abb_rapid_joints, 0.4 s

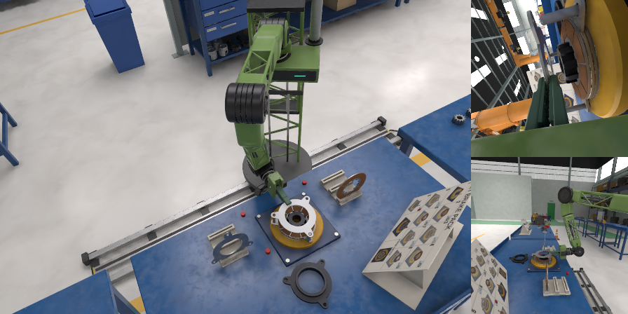R joints 0 75 127 141 103 -104, 798 142 95, 79 60 -8, -6 -5 -100, 4. Torso joints 894. Base. Camera 1537 178 1212, -65 -20 -74, -18 98 -10
MoveAbsJ [0.4,75.1,127.3,141.4,103.3,-103.9], vmax, fine, tool0;
g_MoveTo 3.7;
Set_torso [894.2];
Set_base [0.0,0.0,0.0];

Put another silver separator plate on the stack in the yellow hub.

MoveAbsJ [0.4,77.4,125.6,141.4,103.9,-104.4], vmax, fine, tool0;
g_MoveTo 0.0;
